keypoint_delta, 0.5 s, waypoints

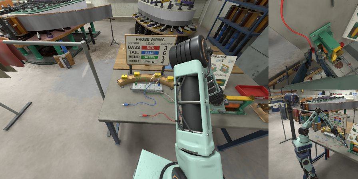R 598 608 358, 67 73 11, 16 -28 95, 14. Base. Camera 711, 0 74 67, 100 0 0

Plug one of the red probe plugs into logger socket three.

R365435541461513576468509537 B500500500
